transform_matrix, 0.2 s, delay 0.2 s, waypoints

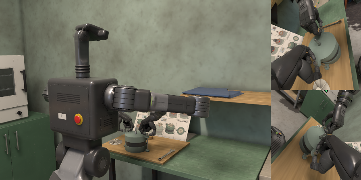R 406 -80 106, 1 -1 -100, -1 100 -1, 12, tips 17 28 106, 18 66 108, 7 43 74, -10 40 66, -22 40 58. L 405 79 105, 0 1 -100, -54 84 1, 12, tips 17 -28 107, 18 -66 108, 7 -44 74, -10 -41 65, -22 -39 59. Base. Camera -832 -853 595, 82 56 -15, 56 -83 -2
right matrix: -1.000 -0.007 0.008 0.406 -0.007 1.000 -0.008 -0.080 -0.008 -0.008 -1.000 0.106; gripper: 0.012; thumb: 0.017 0.028 0.106; index: 0.018 0.066 0.108; middle: 0.007 0.043 0.074; ring: -0.010 0.040 0.066; little: -0.022 0.040 0.058
left matrix: -0.844 -0.536 -0.002 0.405 -0.536 0.844 0.006 0.079 -0.001 0.006 -1.000 0.105; gripper: 0.012; thumb: 0.017 -0.028 0.107; index: 0.018 -0.066 0.108; middle: 0.007 -0.044 0.074; ring: -0.010 -0.041 0.065; little: -0.022 -0.039 0.059
base: 0.000 0.000 0.000

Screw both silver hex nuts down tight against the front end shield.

right matrix: -0.645 -0.765 0.008 0.404 -0.765 0.645 0.000 -0.077 -0.005 -0.006 -1.000 0.106; gripper: 0.013; little: -0.021 0.039 0.060
left matrix: -0.133 -0.991 -0.003 0.405 -0.991 0.133 0.003 0.080 -0.003 0.003 -1.000 0.105; middle: 0.007 -0.044 0.073; ring: -0.010 -0.041 0.066; little: -0.021 -0.039 0.059
